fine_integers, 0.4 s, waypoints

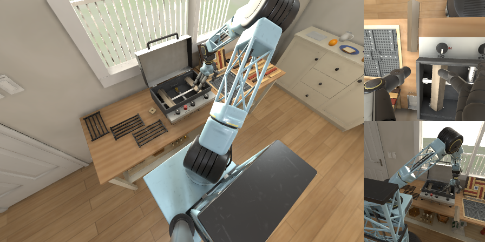R 533 -510 208, -10 -12 -99, 9 99 -12, 66, tips 0 -45 172, 30 124 158, 0 44 174, -30 124 157. Base. Camera -4 161 956, 42 -32 -85, -60 -80 0
53304,-50954,20764,-1410,-30427,1847,6604,0,-4547,17156,3034,12367,15768,0,4388,17362,-3034,12424,15746,0,0,0

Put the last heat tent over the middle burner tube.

41770,-57035,20049,-1726,-31224,437,6631,0,-4647,17156,3034,12483,15718,0,4414,17386,-3034,12524,15646,2,0,0
